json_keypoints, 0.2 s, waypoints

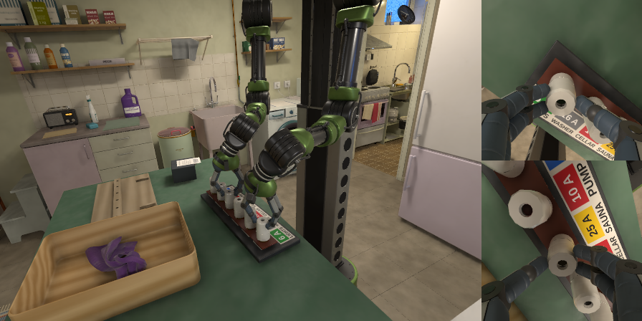R 481 35 99, -1 0 -100, -84 54 1, 29, tips 0 -24 145, 12 21 146, -12 22 146. L 511 237 98, -1 1 -100, 42 -91 -1, 28, tips 0 24 144, 12 -22 146, -12 -22 146. Base. Camera 901 686 529, -55 -74 -38, -78 62 -7
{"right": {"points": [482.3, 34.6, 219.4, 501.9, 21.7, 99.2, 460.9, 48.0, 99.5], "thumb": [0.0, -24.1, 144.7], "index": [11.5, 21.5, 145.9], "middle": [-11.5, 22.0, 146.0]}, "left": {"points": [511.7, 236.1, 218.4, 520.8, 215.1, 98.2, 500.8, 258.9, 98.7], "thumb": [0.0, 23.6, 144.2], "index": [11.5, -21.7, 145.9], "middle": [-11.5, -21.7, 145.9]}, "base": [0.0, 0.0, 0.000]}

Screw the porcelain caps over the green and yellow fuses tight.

{"right": {"points": [482.4, 35.2, 219.7, 489.4, 19.4, 99.8, 475.5, 49.9, 99.6], "thumb": [0.0, -13.1, 141.2], "index": [11.5, 14.4, 143.8], "middle": [-11.5, 14.0, 144.0]}, "left": {"points": [511.6, 236.4, 219.0, 508.6, 220.2, 99.0, 513.4, 253.1, 99.0], "thumb": [0.0, 12.6, 141.2], "index": [11.5, -13.3, 143.7], "middle": [-11.5, -14.3, 144.0]}, "base": [-0.1, -0.1, 0.000]}
